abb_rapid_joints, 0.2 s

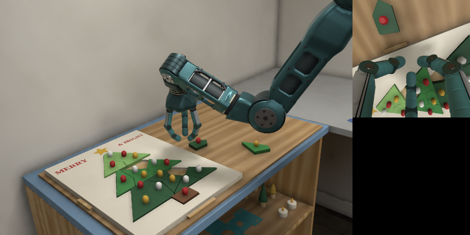R joints -30 23 97 -42 -106 -121, 481 148 90, -1 -3 -100, -69 73 -1, 24, tips 0 -20 152, 18 10 152, -17 10 152. Torso joints 682. Base. Camera -279 785 566, 72 -58 -39, -64 -76 -6
MoveAbsJ [-30.2,23.4,97.3,-41.9,-106.2,-121.1], vmax, fine, tool0;
g_MoveTo 24.1;
Set_thumb [0.0,-20.4,152.4];
Set_index [17.8,10.3,152.4];
Set_middle [-17.3,10.0,152.0];
Set_torso [681.7];
Set_base [0.0,0.0,0.0];

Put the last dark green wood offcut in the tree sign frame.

MoveAbsJ [-21.8,21.7,98.5,-38.5,-101.4,-125.0], vmax, fine, tool0;
g_MoveTo 24.0;
Set_thumb [0.0,-19.9,152.3];
Set_index [18.0,10.2,152.4];
Set_middle [-16.6,9.6,152.0];
